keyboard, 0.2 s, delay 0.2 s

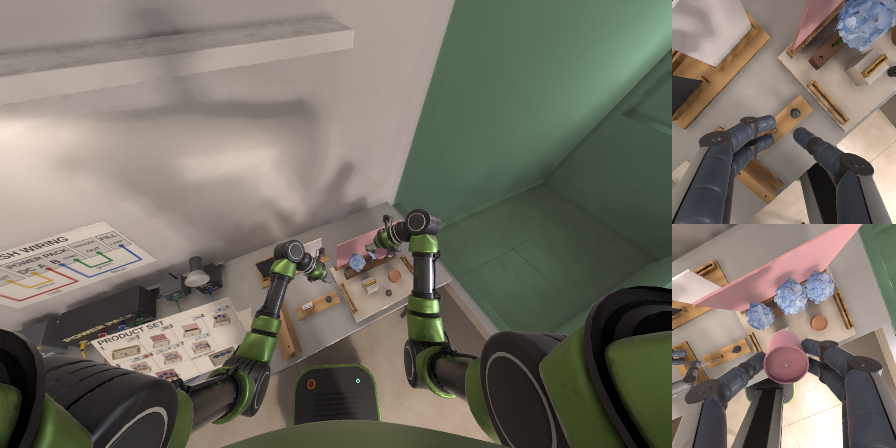R 163 709 411, -2 98 21, 100 1 9, 35, tips 0 -26 145, 12 27 146, -12 27 147. L -65 837 361, 8 98 17, 92 -1 -40, 19, tips 0 19 145, 12 -17 147, -12 -18 147. Base. Camera 1830, 0 80 60, 100 0 0

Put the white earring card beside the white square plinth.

R> x14 L> a15 f19 s12 i3 e8 l1
